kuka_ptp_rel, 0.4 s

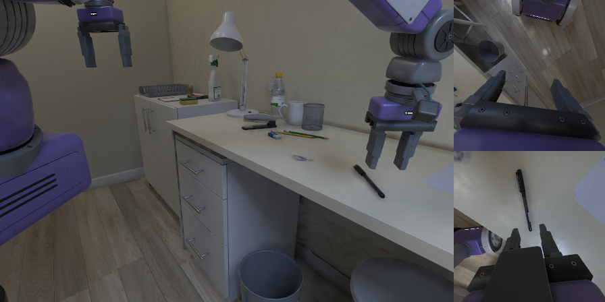R joints 62 49 -4 53 4 57 -71, 313 -702 73, 16 1 -99, 6 -100 0, 42. L joints -41 38 -9 90 -12 64 40, 426 -57 265, 0 0 -100, 0 100 0, 94. Torso joints 200. Camera -187 -485 257, 93 18 -33, 19 -98 -2

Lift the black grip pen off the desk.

R: PTP_REL {A1 0.12, A2 0.80, A3 0.06, A4 -0.18, A5 0.04, A6 -0.61, A7 -0.09}
L: PTP_REL {A1 -0.01, A2 0.04, A3 0.00, A4 -0.05, A5 0.00, A6 0.03, A7 0.01}
